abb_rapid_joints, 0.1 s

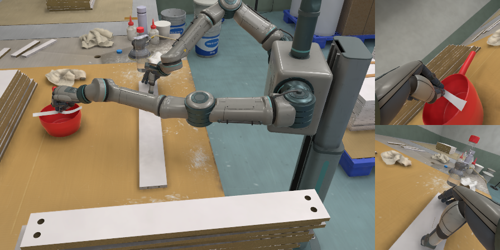R joints 126 24 43 100 49 84 -57, 627 -153 29, 36 12 -93, 42 -91 5, 93, tips 15 -10 122, 21 103 119, 4 105 123, -12 106 119, -28 102 98. L joints 87 11 98 28 -121 -28 38, 879 139 94, 54 -3 -84, -84 7 -54, 0, tips 17 -39 123, 23 -48 119, 8 -50 124, -8 -28 64, -17 -31 57. Torso joints 661. Camera 287 1071 766, 10 -79 -60, -99 -13 1
T_ROB_R: MoveAbsJ [125.7,24.1,43.2,99.8,49.5,83.6,-57.2], vmax, fine, tool0;
T_ROB_R: g_MoveTo 93.1;
T_ROB_R: Set_thumb [15.0,-10.0,121.6];
T_ROB_R: Set_index [21.3,103.4,119.1];
T_ROB_R: Set_middle [3.9,105.1,122.9];
T_ROB_R: Set_ring [-12.4,105.7,119.4];
T_ROB_R: Set_little [-28.4,101.5,98.4];
T_ROB_L: MoveAbsJ [86.5,11.0,97.8,27.8,-120.5,-27.8,38.1], vmax, fine, tool0;
T_ROB_L: g_MoveTo 0.0;
T_ROB_L: Set_thumb [16.6,-38.6,123.5];
T_ROB_L: Set_index [22.8,-47.9,119.0];
T_ROB_L: Set_middle [8.1,-49.7,124.2];
T_ROB_L: Set_ring [-7.7,-28.3,64.0];
T_ROB_L: Set_little [-17.0,-31.1,56.5];
Set_torso [660.7];

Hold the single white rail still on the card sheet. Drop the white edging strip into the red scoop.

T_ROB_R: MoveAbsJ [125.3,23.4,42.8,99.4,49.0,83.8,-56.8], vmax, fine, tool0;
T_ROB_R: Set_thumb [14.8,-8.2,122.4];
T_ROB_R: Set_ring [-12.6,105.3,119.5];
T_ROB_L: MoveAbsJ [85.1,9.2,96.6,24.2,-120.5,-24.4,36.8], vmax, fine, tool0;
T_ROB_L: g_MoveTo 0.3;
T_ROB_L: Set_thumb [17.0,-57.1,115.6];
T_ROB_L: Set_index [21.8,-44.1,117.7];
T_ROB_L: Set_middle [5.7,-39.9,119.3];
T_ROB_L: Set_ring [-7.8,-28.1,63.2];
T_ROB_L: Set_little [-16.6,-30.4,58.1];
